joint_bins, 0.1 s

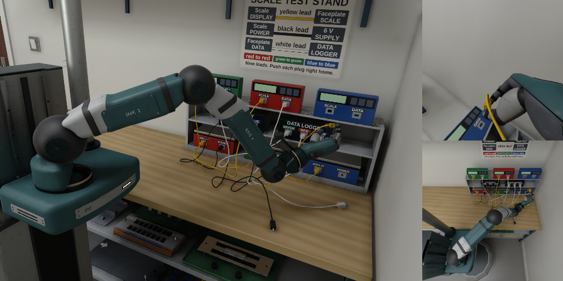R joints -42 62 80 -77 98, 614 533 286, 12 90 41, 97 -20 15, 5, tips 15 32 124, 16 58 125, 6 45 63. Torso joints 638. Base. Camera 654 -455 584, -39 84 -37, 90 44 5

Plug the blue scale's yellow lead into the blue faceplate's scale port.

124 136 111 134 140 0 128 128 128 128 128 128 128 128 128 128 128 128 128
